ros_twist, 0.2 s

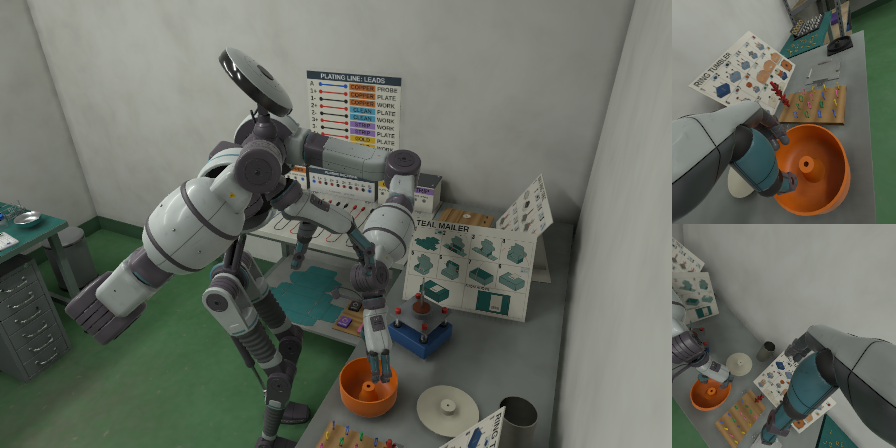R 348 -579 574, 1 0 -100, 100 0 1, 119, tips 21 -14 152, 30 130 154, 6 130 155. L 433 -423 119, 0 0 -100, -34 94 0, 52, tips 21 -22 153, 33 -94 155, 9 -94 154. Base. Camera 460 -1360 1127, -11 86 -51, 99 11 -3

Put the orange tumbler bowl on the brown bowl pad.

right_twist: {linear: {x: 0.000, y: 0.000, z: 0.000}, angular: {x: 0.00, y: 0.00, z: 0.00}}
right_gripper: {position: 0.119}
right_thumb: {thumb_x: 0.000, thumb_y: 0.000, thumb_z: 0.000}
right_index: {index_x: 0.000, index_y: 0.000, index_z: 0.000}
right_middle: {middle_x: 0.000, middle_y: 0.000, middle_z: 0.000}
left_twist: {linear: {x: -0.056, y: -0.020, z: -0.055}, angular: {x: 0.00, y: 0.00, z: 0.00}}
left_gripper: {position: 0.052}
left_thumb: {thumb_x: 0.000, thumb_y: 0.000, thumb_z: 0.000}
left_index: {index_x: 0.000, index_y: 0.000, index_z: 0.000}
left_middle: {middle_x: 0.000, middle_y: 0.000, middle_z: 0.000}
cmd_vel: {linear: {x: 0.000, y: 0.000}, angular: {z: 0.00}}
